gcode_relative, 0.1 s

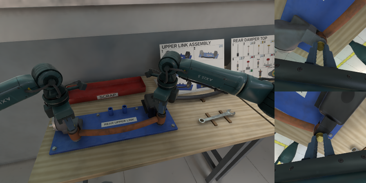R 476 -197 130, 0 0 -100, 72 -69 0, 16. L 469 163 128, -1 1 -100, -92 -39 1, 16. Base. Head -11 39. Camera 113 -17 537, 76 -15 -63, -20 -98 0

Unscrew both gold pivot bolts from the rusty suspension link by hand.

T1 G91 G1 X0.0 Y0.0 Z0.0 A0.0 B0.0 C12.5 S0.0
T2 G91 G1 X0.0 Y0.0 Z0.0 A0.1 B-0.1 C12.5 S0.0
